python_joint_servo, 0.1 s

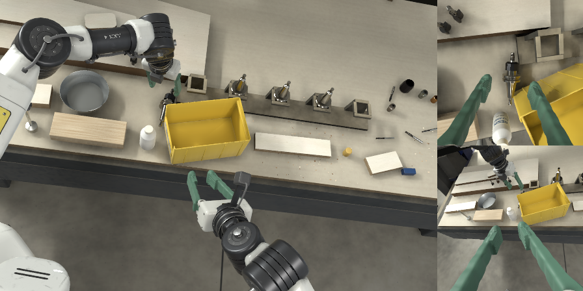R joints 113 24 -68 116 -62 -13 -57, 538 73 411, 31 72 -62, 84 -51 -16, 28. L joints 119 32 -118 55 -60 11 -33, 746 426 135, 20 1 -98, 47 -88 9, 64. Torso joints 483. Camera 181 -116 1397, 40 21 -89, 74 -65 18
right.servo_j([1.974, 0.427, -1.188, 2.027, -1.090, -0.233, -0.995])
right.gripper.move(0.028)
left.servo_j([2.078, 0.554, -2.053, 0.961, -1.044, 0.200, -0.582])
left.gripper.move(0.064)
torso.move(0.483)

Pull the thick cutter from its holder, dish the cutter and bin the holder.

right.servo_j([1.970, 0.428, -1.188, 2.027, -1.088, -0.233, -0.998])
left.servo_j([2.024, 0.423, -2.098, 0.715, -1.083, 0.324, -0.596])
torso.move(0.484)
